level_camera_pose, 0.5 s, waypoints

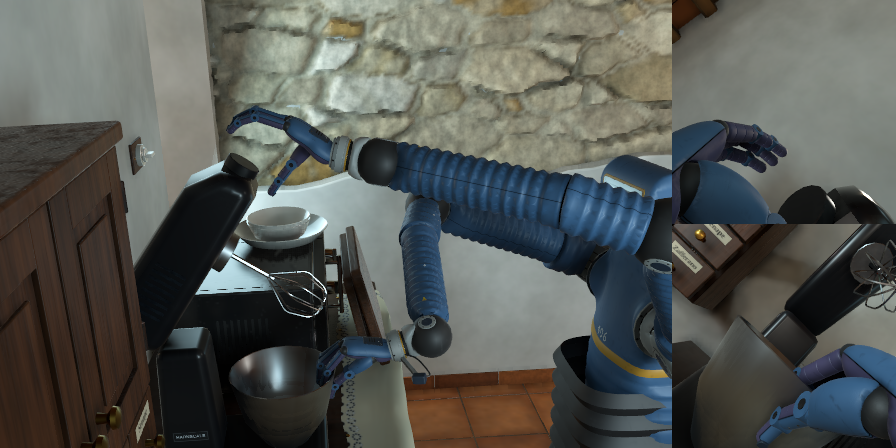R -53 797 1321, -63 77 -4, -77 -63 -2, 0, tips 15 35 143, 23 49 143, 6 50 142, -10 53 137. L -165 306 1320, -89 41 18, 42 91 1, 116, tips 15 27 138, 23 -111 142, 6 -111 142, -11 -112 137. Camera 932, -2 32 95, 100 5 0
R487699580437577496423437498000t500500500i500500500m500500500r500500500 L459576580411541518542591501116t500500500i500500500m500500500r500500500

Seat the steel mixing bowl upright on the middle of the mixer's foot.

R487700580436577496423436498000t503526496i497486493m500492496r500499499 Lt500499500
